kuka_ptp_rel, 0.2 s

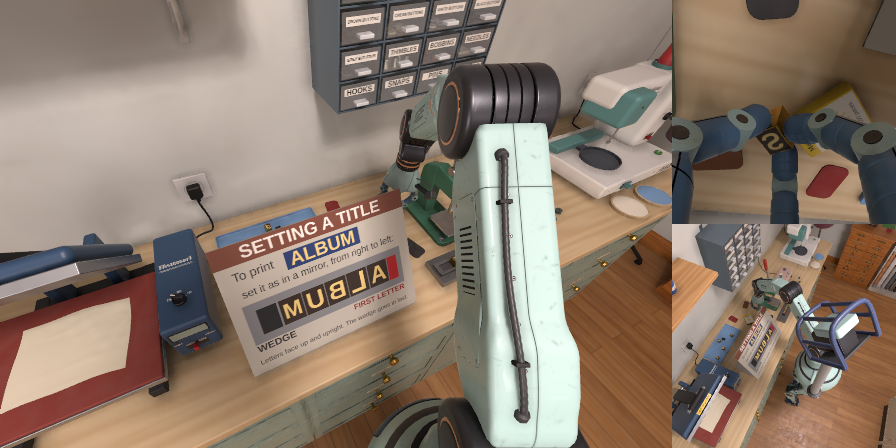R joints 26 42 83 9 51 -105, 534 -235 962, 4 8 -100, 27 96 9, 14, tips 0 -18 146, 7 5 143, -15 9 146. Torso joints 318. Base. Head -25 47. Camera 41 176 1570, 61 -29 -74, -42 -91 0

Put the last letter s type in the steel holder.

PTP_REL {A1 3.01, A2 -4.34, A3 9.14, A4 -4.43, A5 -5.05, A6 14.39}
GRIP(0.0)
SET_index({index_x 0.8, index_y 1.0, index_z 0.0})
